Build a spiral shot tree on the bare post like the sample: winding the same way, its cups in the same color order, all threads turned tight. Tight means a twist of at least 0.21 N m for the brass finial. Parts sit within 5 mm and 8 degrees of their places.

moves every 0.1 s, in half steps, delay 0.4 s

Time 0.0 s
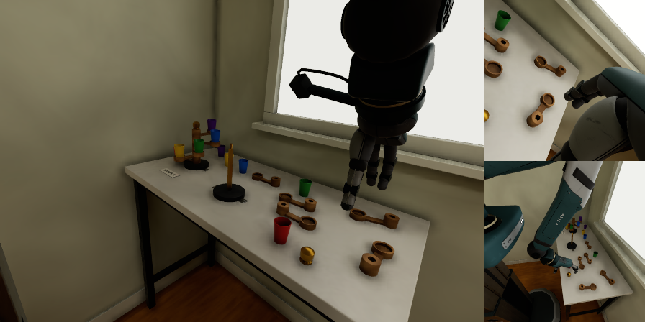C519 R548536328500600500572500570096t515488623i521606624m504606625e560405334

hold
B500500502
B500500506
B500500513
B500500520
B500500527
B500500533
B500500540
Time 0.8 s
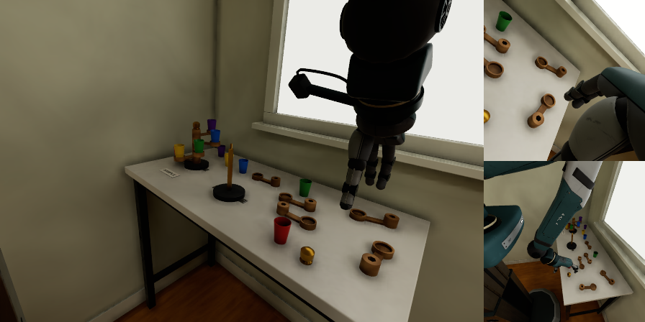C519 R547536328500600500571500570096t515488623i521606624m504606625e560405334

B500500545
R498500501 B500500550
B500500556
B500500561
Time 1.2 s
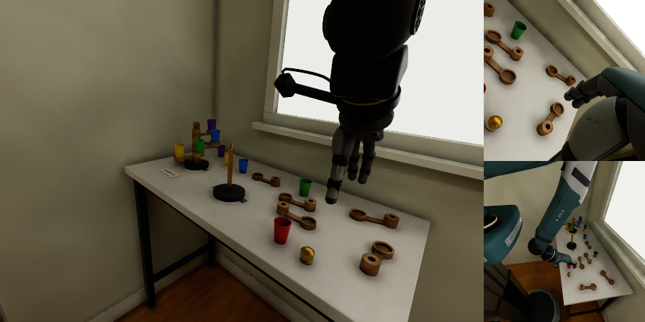C519 R542536333500600500565500576096t515488623i521606624m504606625e555405339

B500500565
B500500570
B500500574
B500500577
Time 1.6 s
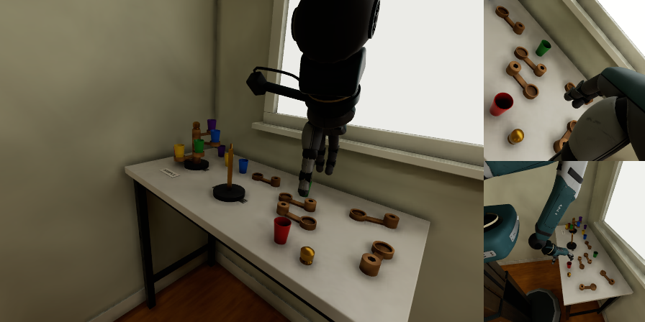C519 R531536340500600500552500585096t515488623i521606624m504606625e543405348

B500500579
B500500582
B500500584
B500500586
